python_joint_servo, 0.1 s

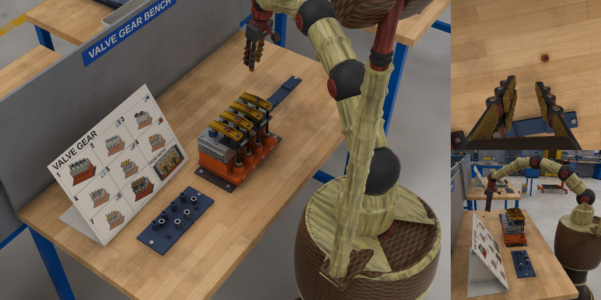R joints 26 48 17 53 5 53 -30, 769 -341 108, 16 1 -99, 2 -100 0, 33. Torso joints 190. Base. Camera -424 941 1451, 50 -47 -72, -70 -71 -2
arm.servo_j([0.459, 0.834, 0.303, 0.933, 0.093, 0.929, -0.526])
arm.gripper.move(0.033)
torso.move(0.190)
base.move(0.000, 0.000, 0.000)

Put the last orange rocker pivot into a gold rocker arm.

arm.servo_j([0.475, 1.005, 0.239, 0.773, 0.100, 0.958, -0.531])
